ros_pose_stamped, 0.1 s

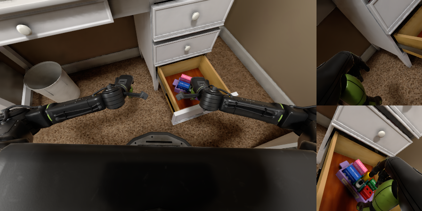R 431 -162 399, 20 -1 -98, 98 -1 20, 40, tips 15 9 124, 15 84 125, 6 44 74, -10 40 66, -22 39 60. L 432 144 404, 21 0 -98, -98 0 -21, 40, tips 15 -9 125, 15 -85 125, 6 -43 74, -10 -40 66, -21 -39 60. Base. Head 1 65. Camera 81 1 956, 43 1 -90, 2 -100 0
right_pose: {position: {x: 0.4306, y: -0.1616, z: 0.3991}, orientation: {x: 0.707, y: 0.700, z: 0.066, w: 0.074}}
right_gripper: {position: 0.0400}
right_thumb: {thumb_x: 0.0150, thumb_y: 0.0089, thumb_z: 0.1245}
right_index: {index_x: 0.0146, index_y: 0.0842, index_z: 0.1250}
right_middle: {middle_x: 0.0062, middle_y: 0.0437, middle_z: 0.0740}
right_ring: {ring_x: -0.0095, ring_y: 0.0401, ring_z: 0.0656}
right_little: {little_x: -0.0216, little_y: 0.0390, little_z: 0.0598}
left_pose: {position: {x: 0.4322, y: 0.1444, z: 0.4038}, orientation: {x: -0.704, y: 0.702, z: -0.077, w: 0.076}}
left_gripper: {position: 0.0399}
left_thumb: {thumb_x: 0.0153, thumb_y: -0.0091, thumb_z: 0.1246}
left_index: {index_x: 0.0147, index_y: -0.0846, index_z: 0.1255}
left_middle: {middle_x: 0.0061, middle_y: -0.0434, middle_z: 0.0740}
left_ring: {ring_x: -0.0099, ring_y: -0.0402, ring_z: 0.0660}
left_little: {little_x: -0.0213, little_y: -0.0386, little_z: 0.0597}
base: {forward: 0.0000, left: 0.0000, turn_left: 0.000}
head: {pan: 0.023, tilt: 1.129}

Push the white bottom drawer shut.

right_pose: {position: {x: 0.4306, y: -0.1616, z: 0.3991}, orientation: {x: 0.707, y: 0.700, z: 0.067, w: 0.074}}
right_gripper: {position: 0.0403}
right_thumb: {thumb_x: 0.0149, thumb_y: 0.0090, thumb_z: 0.1245}
right_index: {index_x: 0.0146, index_y: 0.0838, index_z: 0.1251}
right_middle: {middle_x: 0.0062, middle_y: 0.0438, middle_z: 0.0738}
right_ring: {ring_x: -0.0096, ring_y: 0.0398, ring_z: 0.0651}
right_little: {little_x: -0.0214, little_y: 0.0390, little_z: 0.0598}
left_pose: {position: {x: 0.4322, y: 0.1443, z: 0.4037}, orientation: {x: -0.704, y: 0.702, z: -0.077, w: 0.076}}
left_gripper: {position: 0.0400}
left_thumb: {thumb_x: 0.0149, thumb_y: -0.0090, thumb_z: 0.1246}
left_index: {index_x: 0.0146, index_y: -0.0844, index_z: 0.1255}
left_middle: {middle_x: 0.0062, middle_y: -0.0435, middle_z: 0.0738}
left_ring: {ring_x: -0.0100, ring_y: -0.0403, ring_z: 0.0658}
left_little: {little_x: -0.0205, little_y: -0.0386, little_z: 0.0590}
base: {forward: 0.0017, left: 0.0009, turn_left: 0.093}
